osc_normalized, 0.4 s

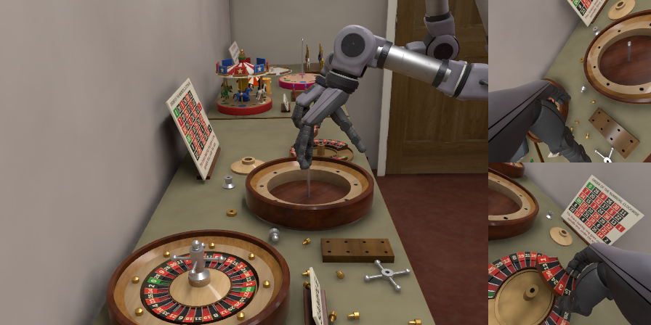R 349 -269 96, -5 4 -100, 91 42 -3, 41, tips 14 18 124, 23 74 125, 5 74 125, -12 43 56, -28 39 51. L 241 334 230, -32 21 -92, -94 4 33, 96, tips 15 12 123, 26 -105 124, 5 -106 125, -16 -106 122, -40 -102 103. Base. Camera 198 1253 592, 23 -90 -38, -97 -23 -5

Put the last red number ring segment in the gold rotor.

[0.000, 0.000, 0.000, 0.000, 0.000, 0.000, 0.46, 0.007, 0.002, 0.002, 0.000, 0.000, 0.000, 0.000, 0.000, 0.000, 0.000, 0.000, 0.000, 0.000, 0.000, 0.000, 0.000, 0.000, 0.000, 0.000, 0.000, 0.000, -1.00, 0.000, 0.000, 0.000, 0.000, 0.000, 0.000, 0.000, 0.000, 0.000, 0.000, 0.000, 0.000, 0.000, 0.000, 0.000, -0.473, 0.262, -0.167]
